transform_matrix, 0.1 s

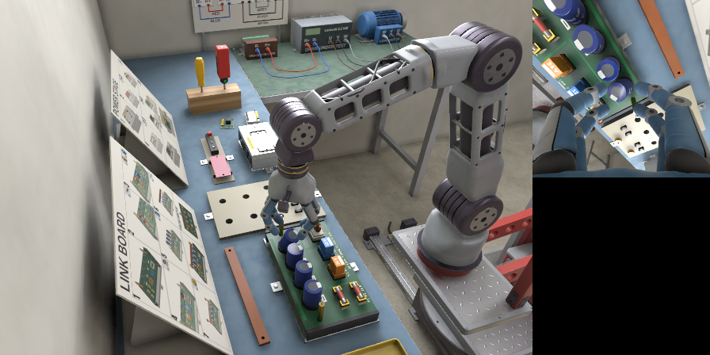R 809 17 98, 0 1 -100, 86 -51 0, 37, tips 19 -27 147, 18 27 146, -18 27 147, -18 -26 147. Base. Camera 1037 591 715, -23 -75 -62, -96 29 0
matrix: 0.508 0.861 0.002 0.809 0.861 -0.508 0.008 0.017 0.008 -0.002 -1.000 0.098; gripper: 0.037; thumb: 0.019 -0.027 0.147; index: 0.018 0.027 0.146; middle: -0.018 0.027 0.147; ring: -0.018 -0.026 0.147
base: 0.000 0.000 0.000

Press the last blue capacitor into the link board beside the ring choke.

matrix: 0.157 0.988 -0.001 0.809 0.988 -0.157 0.000 0.018 -0.001 -0.001 -1.000 0.093; middle: -0.018 0.026 0.147
